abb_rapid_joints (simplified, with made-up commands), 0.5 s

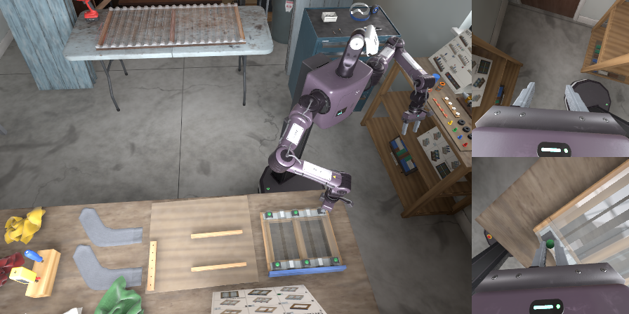R joints 81 65 -102 110 -73 -10 104, 402 -293 91, 0 0 -100, 49 -87 0, 16. L joints 90 111 -95 132 -64 -5 90, 356 388 203, 35 -12 -93, -34 -94 -1, 62. Torso joints 788. Base. Camera 636 -1026 1404, -47 34 -82, 57 82 2
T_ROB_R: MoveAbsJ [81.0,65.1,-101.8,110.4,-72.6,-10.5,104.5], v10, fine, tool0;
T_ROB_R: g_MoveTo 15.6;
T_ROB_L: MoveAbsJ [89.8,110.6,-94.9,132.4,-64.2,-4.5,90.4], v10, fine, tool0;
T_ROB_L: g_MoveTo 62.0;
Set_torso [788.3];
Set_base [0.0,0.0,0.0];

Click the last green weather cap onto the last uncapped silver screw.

T_ROB_R: MoveAbsJ [78.8,65.1,-102.5,109.4,-70.1,-11.9,103.2], v40, fine, tool0;
T_ROB_R: g_MoveTo 0.0;
Set_base [-0.1,-0.2,0.0];
